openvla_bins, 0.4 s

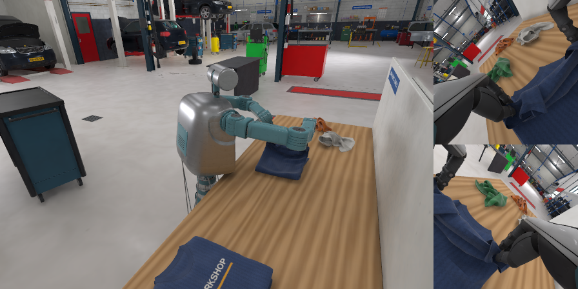R 538 11 1495, 4 87 48, 42 -45 79, 2, tips 14 32 125, 21 47 125, 4 50 126. L 362 -29 1586, 5 88 47, -53 42 -73, 1, tips 15 -34 125, 21 -50 125, 4 -50 126. Base. Camera 1623, -3 -89 -45

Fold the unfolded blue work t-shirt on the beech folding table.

132 132 139 113 125 134 0 128 128 128 128 128 128 128 128 128 132 133 137 114 125 136 0 128 128 128 128 128 128 128 128 128 128 128 128
